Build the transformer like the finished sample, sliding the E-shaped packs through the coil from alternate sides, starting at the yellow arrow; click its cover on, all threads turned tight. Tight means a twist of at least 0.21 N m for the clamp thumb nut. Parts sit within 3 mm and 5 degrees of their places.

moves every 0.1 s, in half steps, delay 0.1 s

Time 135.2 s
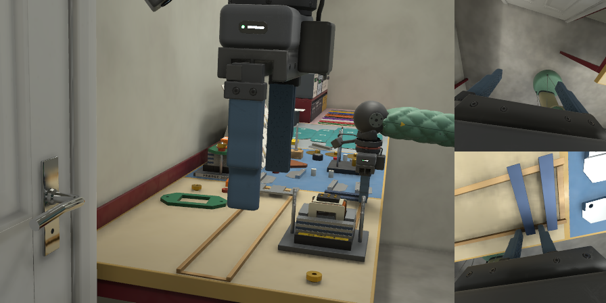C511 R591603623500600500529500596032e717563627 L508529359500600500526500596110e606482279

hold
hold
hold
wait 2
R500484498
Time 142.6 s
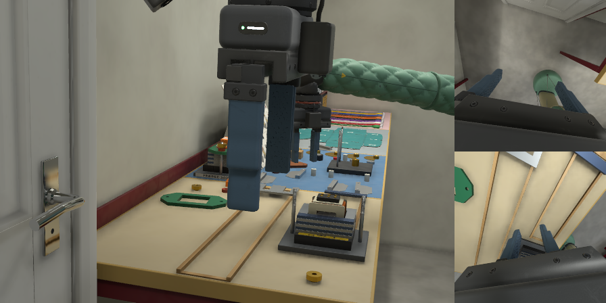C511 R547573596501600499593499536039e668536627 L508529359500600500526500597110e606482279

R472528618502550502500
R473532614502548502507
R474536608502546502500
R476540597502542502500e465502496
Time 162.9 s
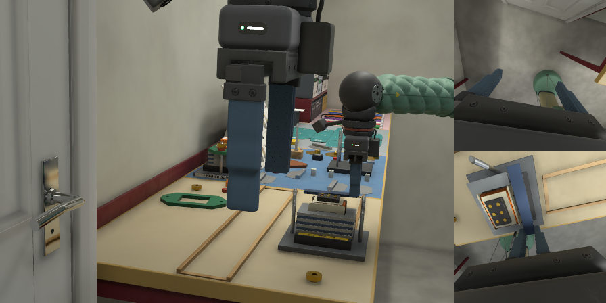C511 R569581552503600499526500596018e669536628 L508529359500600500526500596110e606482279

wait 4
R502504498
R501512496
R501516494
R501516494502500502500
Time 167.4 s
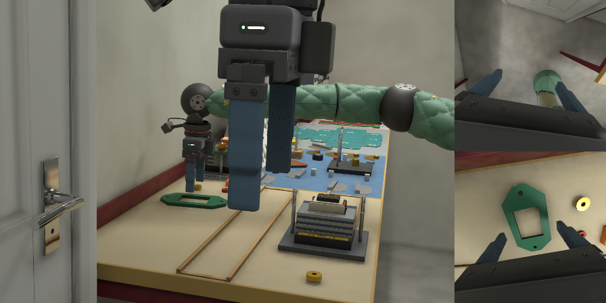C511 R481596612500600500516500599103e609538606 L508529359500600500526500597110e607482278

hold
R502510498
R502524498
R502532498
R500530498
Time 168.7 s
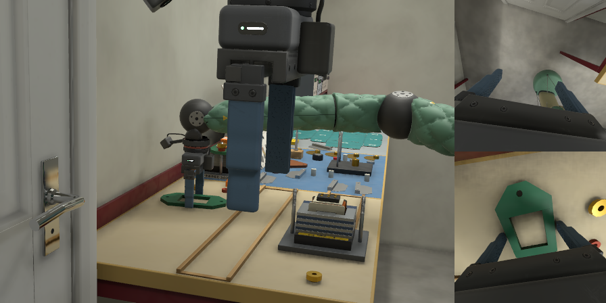C511 R481605611500600499516501599095e608543606 L508529359500600500526500596110e607482278

R502498500500500500490
R502498502500500500490
R502498502500500500490
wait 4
R502484500
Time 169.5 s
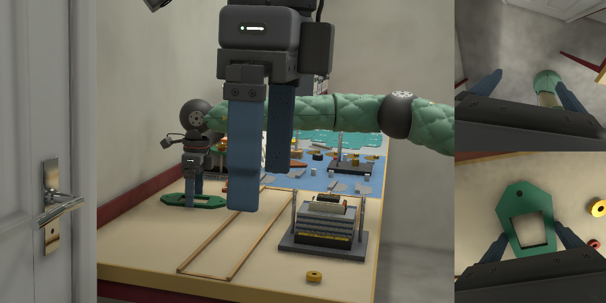C511 R480605611500600499516501599094e608543606 L508529359500600500526500596110e607482278

R504466497
R509442492
R520426484
R541422465e521466506
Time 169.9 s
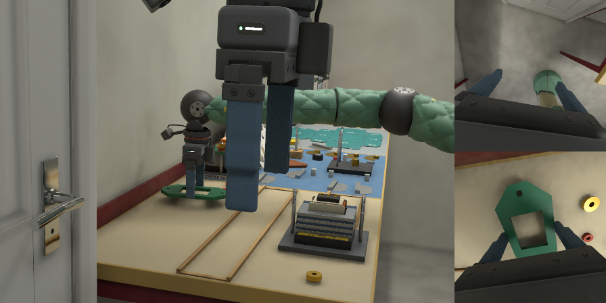C511 R481598610500600499516501599094e609540606 L508529359500600500526500596110e607482278

R561426443500502500500e542464517
R579436426500504500500e557472525
R589446416e559480526
R595456413500504498500e555486523
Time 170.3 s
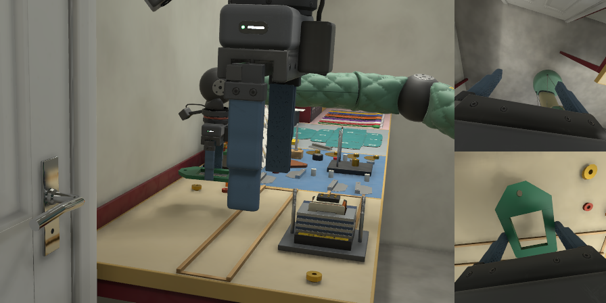C511 R493585600499600500517500598094e620532612 L508529359500600500526500596110e607482278

R593460413498506498500e550488520
R595462413e550490518
R598466408498504498500e547492516
R596468408500504498500e541494513
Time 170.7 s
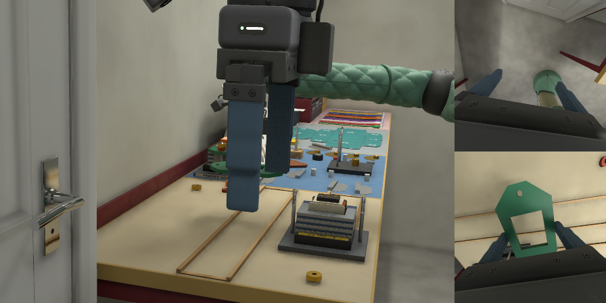C511 R515576580499600500521500598094e635529618 L508529359500600500526500596110e606482278

R594470411500504498500e536492510
R598474408498504498500e534494508
R596478408498504498500e532492507
R591484415498504500500
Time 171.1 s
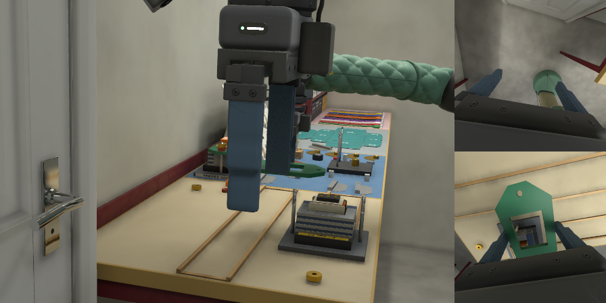C511 R533571563499600500524500597094e646527621 L508529359500600500526500596110e606482278

R584492421500504500500
R568506436
R549518453498502498500
R528526475
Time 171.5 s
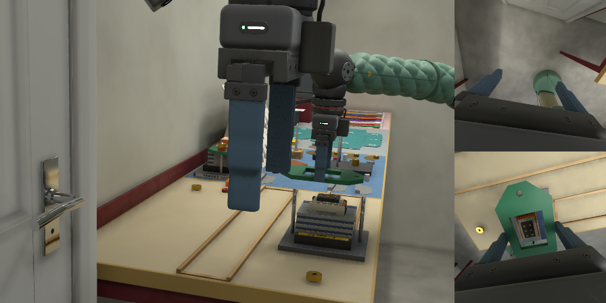C511 R552571546499600501526500597094e652527622 L508529359500600500526500597110e606482279

R514528487
R506516497e491500497
R504504499
hold
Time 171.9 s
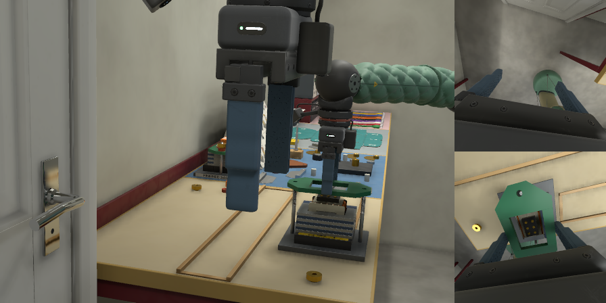C511 R554576544500600499527501596094e653528623 L508529359500600500526500596110e606482279

hold
hold
hold
R500502502502500500500
R502506502
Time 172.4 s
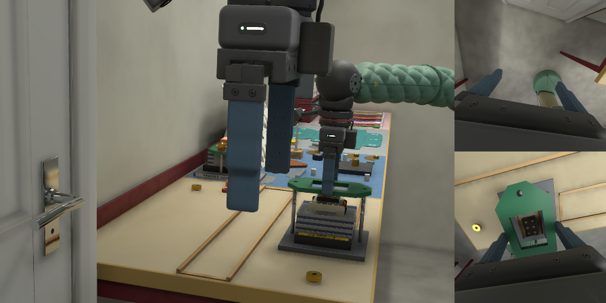C511 R554576544500600500527501596094e653528623 L508529359500600500526500596110e606482279

R502508500
R502508500
R502514500
R504520499
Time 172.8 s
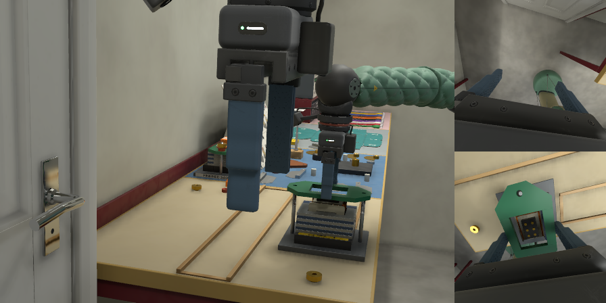C511 R554578544500600501527500596094e652529623 L508529359500600500526500596110e606482279

R502528500
R502528500
R502522500
R502516500
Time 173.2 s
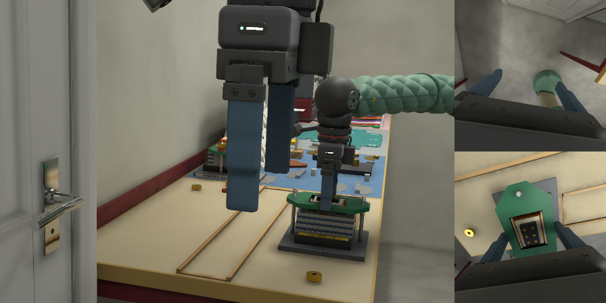C511 R554585544500600500527500596094e652531624 L508529359500600500526500596110e606482279

R502506500
hold
hold
R502498500502500502512
hold
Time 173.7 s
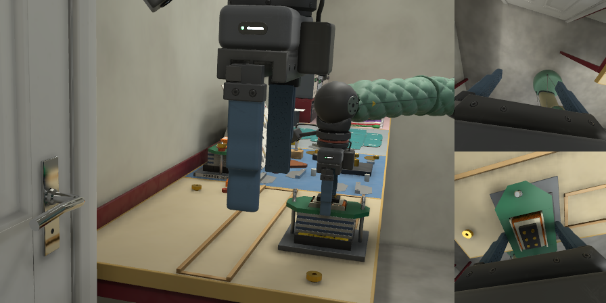C511 R554586544500600500527500596094e652532624 L508529359500600500526500596110e606482279

hold
hold
hold
hold
R502484502
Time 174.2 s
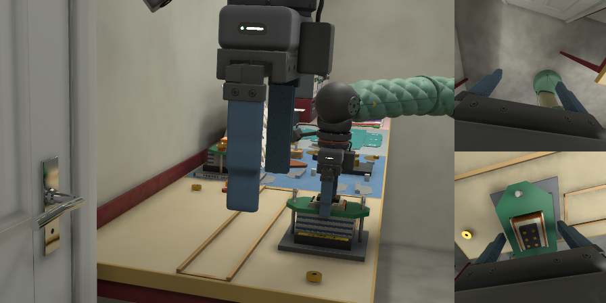C511 R554586544499600501527499596106e652532624 L508529359500600500526500596110e606482279

R503466504
R501448518e506482497
R499440539498498500500
R498444571500496500500
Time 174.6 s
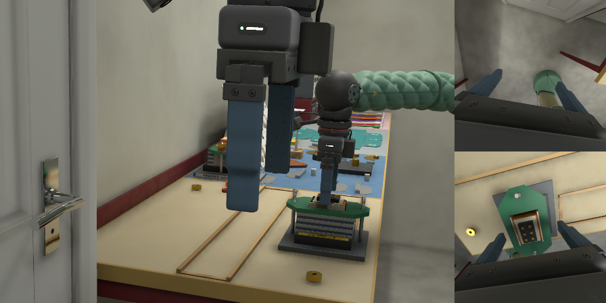C511 R554579547499600501527499596106e653530624 L508529359500600500526500596110e606482279

R495456600500494500488
R495470623500494500500e540514509
R494482629500494500478
R492490633500494500500
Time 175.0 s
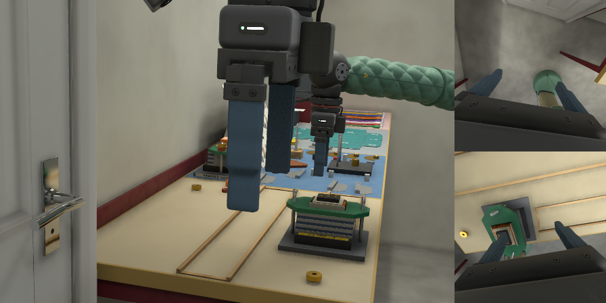C511 R552571565499600500523500597096e662532626 L508529359500600500526500596110e606482279

R492496633502494500489
R492498631502494500500e519514505
R492502631502494500490e515510504
R492502631502494502500e509510503
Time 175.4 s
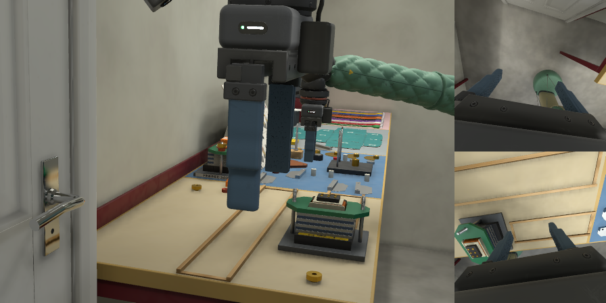C511 R549570597500600500518500598064e670537628 L508529359500600500526500597110e606482279

R492504631502494502489e500510502
R492506633502494500500e494510501
R492510631502494500490e482502499
R490512632502494500500
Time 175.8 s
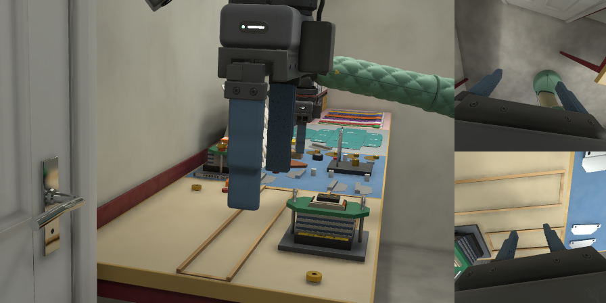C511 R547572625500600500514500599043e672539629 L508529359500600500526500597110e606482279

R490510630502494502500
R491510627502494502500
R492512631502494502491e457496495
R491516627502494502500e446492493
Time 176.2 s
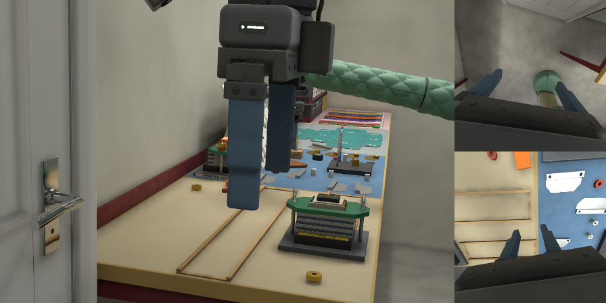C511 R545575654500600500509500600034e669540628 L508529359500600500526500596110e606482279

R489516626502494500500e435496489
R489520626502494500500e421502487
R489524626502494502500e412498483
R490532619502494502500
